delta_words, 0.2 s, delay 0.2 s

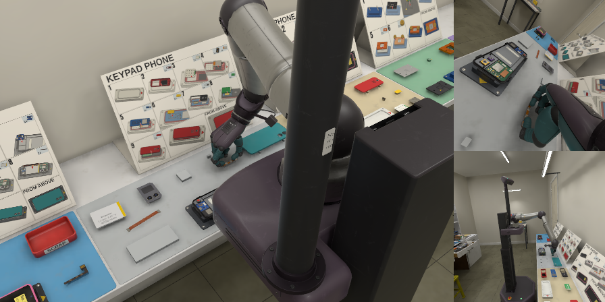R -17 897 978, -2 100 -2, -81 -2 -58, 14, tips 17 27 106, 18 68 108, 6 44 74, -10 40 66, -22 39 60. Base. Camera 904, -1 66 75, 100 2 0

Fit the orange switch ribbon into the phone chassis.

R down 1 close 5t500500500i500494499m500500500r500501499l500499499 B500500500
